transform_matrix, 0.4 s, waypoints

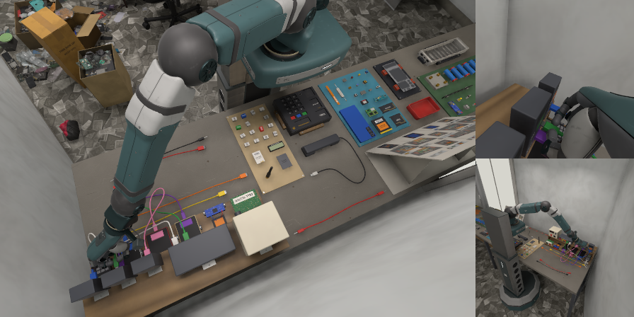R 405 -649 941, 41 -6 -91, -2 -100 6, 2, tips 18 34 106, 20 57 107, 7 46 62. Base. Camera 520 -355 1690, -33 18 -93, 40 92 3
matrix: 0.913 -0.025 0.408 0.405 0.001 -0.998 -0.062 -0.649 0.408 0.057 -0.911 0.941; gripper: 0.002; thumb: 0.018 0.034 0.106; index: 0.020 0.057 0.107; middle: 0.007 0.046 0.062
base: 0.000 0.000 0.000

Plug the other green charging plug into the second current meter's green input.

matrix: 0.913 -0.025 0.407 0.405 0.000 -0.998 -0.062 -0.650 0.408 0.057 -0.911 0.941; gripper: 0.000; thumb: 0.020 0.044 0.101; index: 0.021 0.047 0.101; middle: 0.007 0.046 0.063
